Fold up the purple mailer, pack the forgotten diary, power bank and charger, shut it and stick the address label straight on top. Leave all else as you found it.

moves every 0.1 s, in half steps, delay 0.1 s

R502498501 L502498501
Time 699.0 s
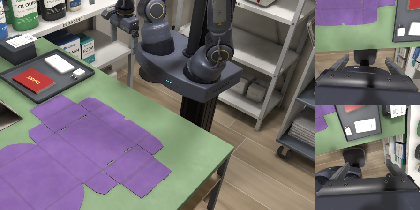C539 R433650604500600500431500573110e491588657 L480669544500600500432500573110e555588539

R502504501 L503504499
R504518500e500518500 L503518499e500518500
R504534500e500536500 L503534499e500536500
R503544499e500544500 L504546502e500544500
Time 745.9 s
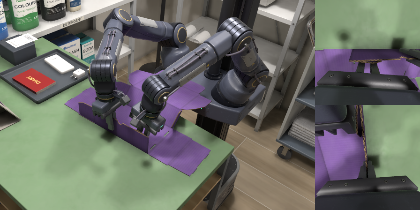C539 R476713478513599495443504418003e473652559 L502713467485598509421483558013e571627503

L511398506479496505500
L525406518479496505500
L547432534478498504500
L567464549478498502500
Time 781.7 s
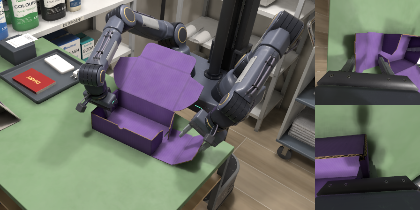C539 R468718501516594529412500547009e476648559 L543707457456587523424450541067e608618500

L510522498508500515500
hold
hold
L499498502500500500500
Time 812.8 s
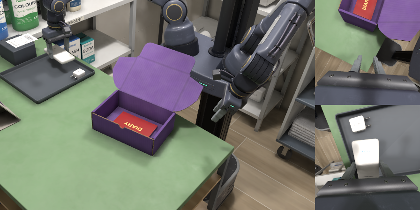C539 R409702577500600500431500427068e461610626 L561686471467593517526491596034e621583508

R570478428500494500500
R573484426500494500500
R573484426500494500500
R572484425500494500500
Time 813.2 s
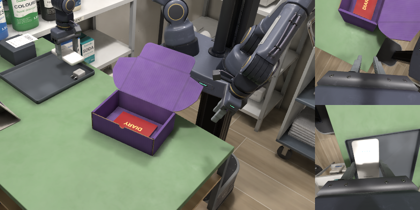C539 R421696565499600500434500425068e464604620 L561686471467593517526491596034e621583508

R573484426498494499500e500498466
R573484426498494499500
R571484427500494500500
R573486423500492500500
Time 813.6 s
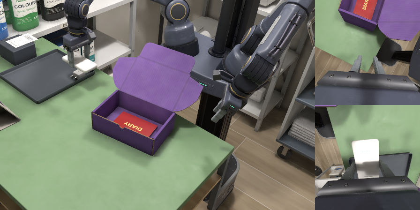C539 R438693546499600500438500422068e465602613 L561686471467593517526491596034e621583508

R571490427500494500500
R573494428499494497500
R573496426498494499500
R572500425498494499500e500518436
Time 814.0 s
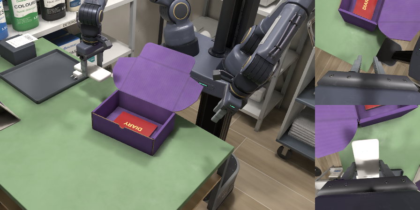C539 R453691530500600500442500419068e466602601 L561686471467593517526491596034e621583508

R570504428500492500500e501522435
R572506429500492500500e506522429
R573504426498494499500
R571504427498494499500
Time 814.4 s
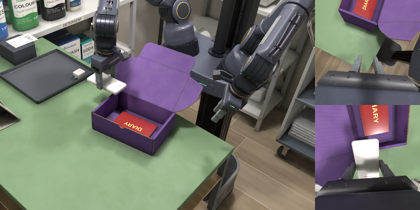C539 R467692515500600501446500416068e466606586 L561686471467593517526491596034e621583508

R572504425500494500500
R570504428500494500500
R572504429498494499500
R564504435497494501500
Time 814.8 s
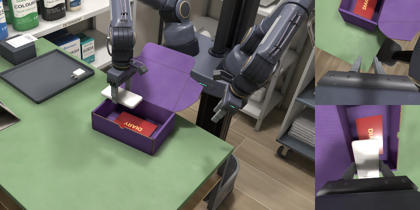C539 R484694496500600501450501413068e472611570 L561686471467593517526491596034e621583508

R549504451
R523500478500498500500e509518475
Re496510495
hold
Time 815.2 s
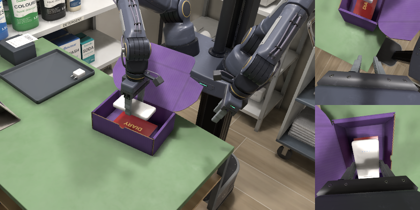C539 R494695486500600500452500412068e477615560 L562686471467593517526491596034e621583508

hold
R501498503
hold
R500498504
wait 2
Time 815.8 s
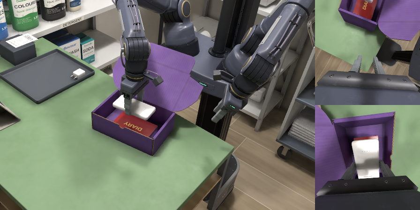C539 R494695486500600500453500412068e477615560 L562686471467593517526491596034e621583508

hold
R499530502
R499562502
R499568502
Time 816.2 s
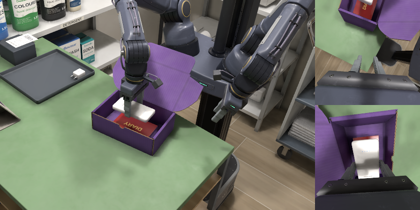C539 R494698486500600500453500412068e477616559 L562686471467593517526491596034e621583508

R499556502
R501540503497500501500
R501532503
R499522502
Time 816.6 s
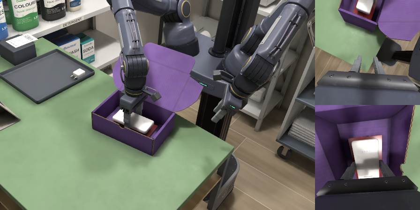C539 R494711486500600500453500412068e476622556 L562686471467593517526491596034e621583508

R499518502
R501508503
hold
hold
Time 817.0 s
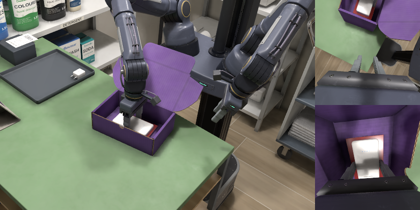C539 R494715486500600500453500412068e475624555 L562686471467593517526491596034e621583508

hold
R499500502500500500514
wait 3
R501500503
hold
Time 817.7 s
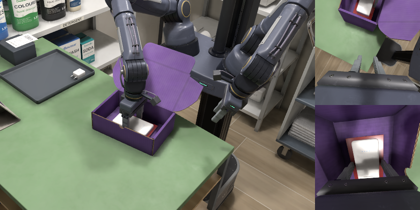C539 R494716486500600500453500412082e475624555 L562686471467593517526491596034e621583508

R501474503
R499430502
R498396504e502458526
R498390508
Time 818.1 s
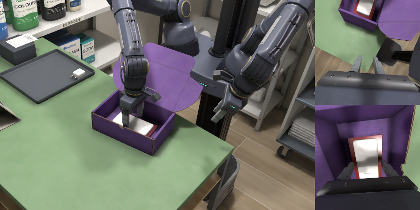C539 R494709486500600500453500412082e476620557 L561686471467593517526491596034e621583508

R484408521500508500500
R469444540500522500500
R456474556501532498500
R453494559501536498500
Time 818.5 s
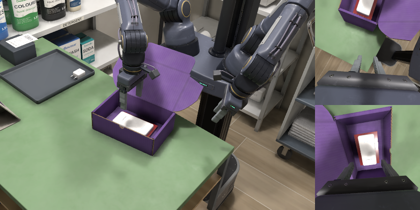C539 R490690490499600499446499416082e475611565 L562686471467593517526491596034e621583508

R450500560500538500500
R451502562500538500500
R454502561500538500500
R452500560500538500500e486486552
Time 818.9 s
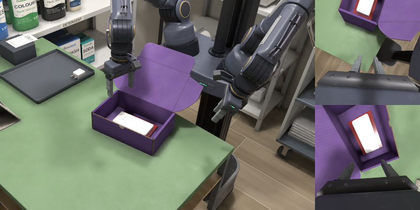C539 R481690501500600499427499431082e472605577 L561686471467593517526491596034e621583508

R453500559500536500500
R452502560501538498500
R452502560501538498500
R452504560500538500500
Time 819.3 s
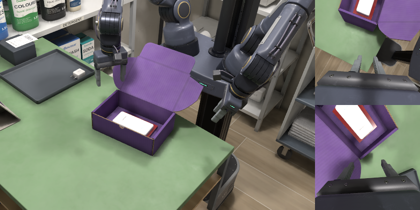C539 R471690514500600499411499455082e470601589 L561686471467593517526491596034e621583508

R452506560502538501500
R455506560500536500500
R453508559500538500500
R455510560500538500500
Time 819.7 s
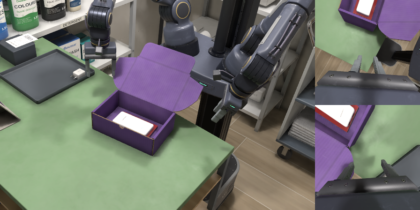C539 R459692528500600499401500485082e471597598 L561686471467593517526491596034e621583508

R453514559500538500500
R452514560500538500500
R455516560500538500500
R456514558502538501500
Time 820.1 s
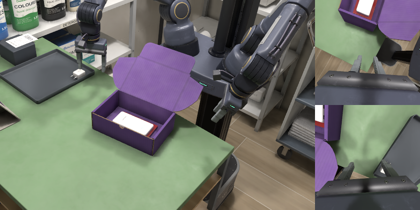C539 R448695541500600499401500514082e471596605 L561686471467593517526491596034e621583508

R454514557500538500500e494506524
R453516559500536500500e493508526
R453516559500536500500e493506521
R456514558500538500500
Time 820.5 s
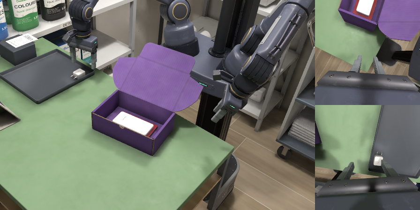C539 R438698554500600500409500541082e471596611 L561686471467593517526491596034e621584508

R467512546500530500500
R483506523
hold
R502498501502500501500
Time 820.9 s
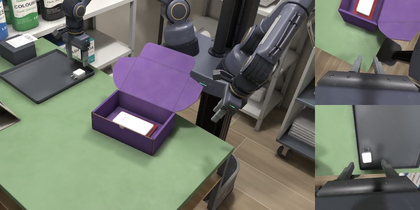C539 R431701562500600500419501559082e470597614 L561686471467593517526491596034e621583508

hold
hold
R503498499500486500476
R503498499500470500500
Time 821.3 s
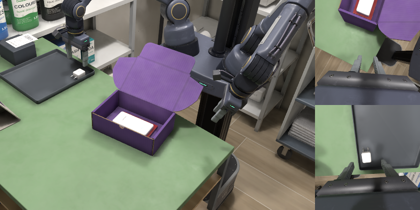C539 R431701562500600500419500559082e470597613 L561686471467593517526491596034e621583508

R503498499500464500500
R504498502500464500500
R504498500499466502500
R503498499499466502500
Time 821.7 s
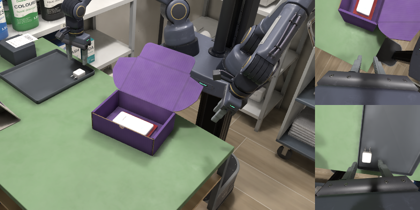C539 R431701562500600500407500538058e469597614 L561686471467593517526491596034e621583508

R502498501500464500500
R502498501500464500500
R503498499500466500500
R504500500500466500500
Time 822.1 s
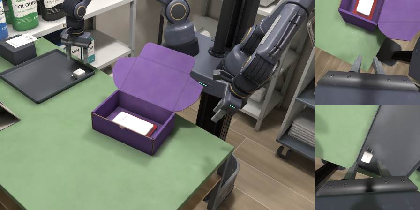C539 R431701562500600500401500512058e469598616 L561686471467593517526491596034e621583508

R504500502500466500500
R504498502500464500500
R503498499500464500500
R503498499500466500500
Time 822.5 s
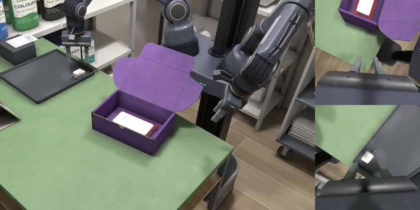C539 R432701562500600500401500485058e468599617 L561686471467593517526491596034e621583508

R502498501500466500500e493510510
R502498501500466500500
R502498501500466500500
R503498499500466500500
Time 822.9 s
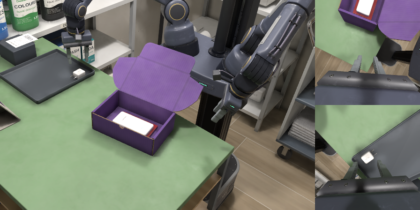C539 R432701562500600500408500460058e467600618 L561686471467593517526491596034e621584508

R503498499500466500500
R504498500500464500500
R504498500500464500500
R503500499500466500500
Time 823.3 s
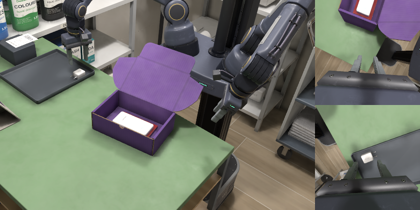C539 R432701561500600500422500437058e466601619 L561686471467593517526491596034e621583508

R502500501499466502500
R504498502499468502500
R504496500500480500500
R502498501
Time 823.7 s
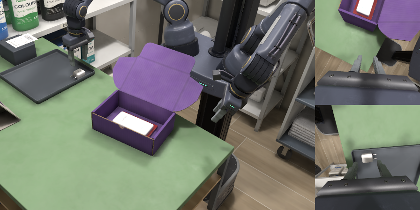C539 R433701561500600500441500420058e466602620 L561686471467593517526491596034e621583508

hold
hold
R501498503500516500489
R501498503500532500500
